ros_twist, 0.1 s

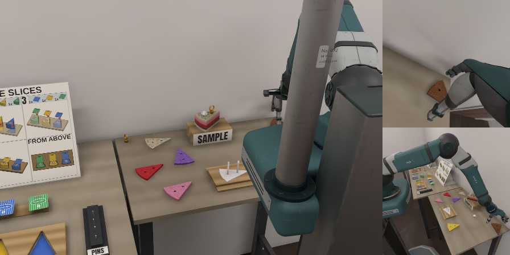R 687 -125 51, 1 0 -100, 98 -22 1, 96, tips 15 -12 123, 21 103 125, 4 107 125. Base. Camera -562 445 785, 84 -16 -51, -17 -98 2

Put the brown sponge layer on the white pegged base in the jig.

twist: {linear: {x: 0.060, y: -0.013, z: -0.011}, angular: {x: 0.00, y: 0.00, z: 0.00}}
gripper: {position: 0.089}
thumb: {thumb_x: -0.001, thumb_y: 0.131, thumb_z: 0.009}
index: {index_x: -0.007, index_y: -0.116, index_z: 0.007}
middle: {middle_x: 0.001, middle_y: -0.099, middle_z: 0.002}
cmd_vel: {linear: {x: 0.000, y: 0.000}, angular: {z: 0.00}}
